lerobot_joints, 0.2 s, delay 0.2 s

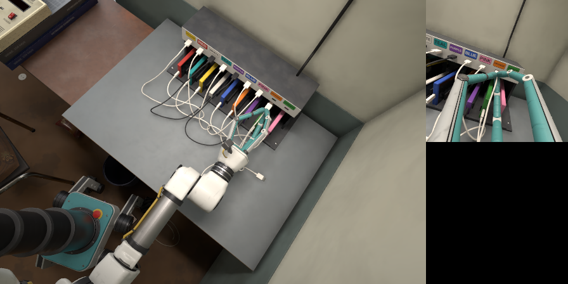R joints -16 14 20 104 22 -2 96, 550 -552 151, 96 -26 1, -26 -95 -18, 0, tips 0 -6 199, 5 2 200, -7 4 200. Torso joints 465. Base. Camera 180 -464 841, 32 3 -95, 33 -94 8
{"j1.pos": -16.1, "j2.pos": 13.8, "j3.pos": 20.2, "j4.pos": 104.3, "j5.pos": 22.3, "j6.pos": -2.5, "j7.pos": 96.0, "grip.pos": 0, "thumb_x.pos": 0.0, "thumb_y.pos": -5.7, "thumb_z.pos": 199.0, "index_x.pos": 5.4, "index_y.pos": 1.8, "index_z.pos": 199.6, "middle_x.pos": -6.6, "middle_y.pos": 3.9, "middle_z.pos": 199.8, "t1.pos": 464.6, "forward.pos": 0.0, "left.pos": 0.0, "turn_left.pos": 0.0}

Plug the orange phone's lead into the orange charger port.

{"j1.pos": -15.0, "j2.pos": 14.2, "j3.pos": 19.7, "j4.pos": 102.8, "j5.pos": 22.9, "j6.pos": -1.8, "j7.pos": 96.1, "grip.pos": 2, "thumb_x.pos": 0.0, "thumb_y.pos": 4.2, "thumb_z.pos": 195.1, "index_x.pos": -8.5, "index_y.pos": -5.0, "index_z.pos": 193.7, "middle_x.pos": 7.8, "middle_y.pos": -4.6, "middle_z.pos": 193.9, "t1.pos": 464.6, "forward.pos": 0.0, "left.pos": 0.1, "turn_left.pos": 0.0}
